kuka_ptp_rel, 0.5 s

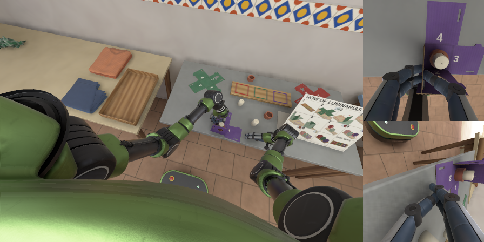R joints 29 20 59 5 -80 -114, 523 -355 12, 8 70 -71, 8 70 71, 0, tips 0 25 139, 12 20 155, -12 24 156. L joints -28 24 71 37 -80 108, 543 -96 101, 0 0 -100, -13 -99 0, 0, tips 0 5 142, 12 -8 145, -12 -7 145. Torso joints 723. Base. Camera 94 15 908, 43 12 -90, 27 -96 0

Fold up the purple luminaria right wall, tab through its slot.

R: PTP_REL {A1 -0.03, A2 0.16, A3 -0.29, A4 -0.01, A5 0.08, A6 0.02}
R: SET_thumb({thumb_x 0.0, thumb_y -0.6, thumb_z 0.0})
R: SET_index({index_x 0.0, index_y -0.1, index_z -1.9})
R: SET_middle({middle_x 0.0, middle_y -1.2, middle_z -0.5})
L: PTP_REL {A1 3.20, A2 -1.43, A3 0.57, A4 6.22, A5 -0.23, A6 -4.17}
